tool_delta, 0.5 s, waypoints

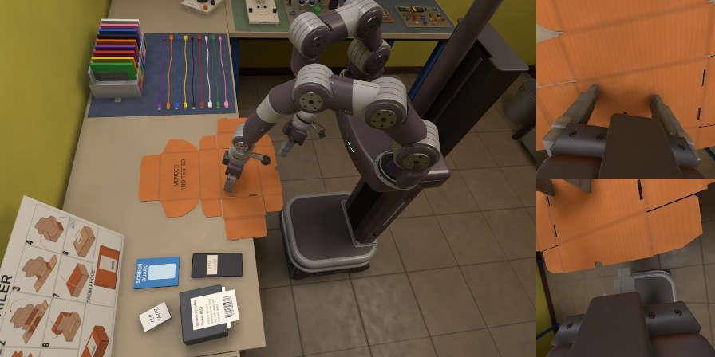R 145 932 744, -38 87 -33, -13 30 95, 0. L -35 932 624, -16 99 4, 22 0 98, 94. Base. Camera 1709, 8 83 56, 100 -10 0

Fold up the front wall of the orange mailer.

R495503506501500500500 L500500504500500500501 B500500500
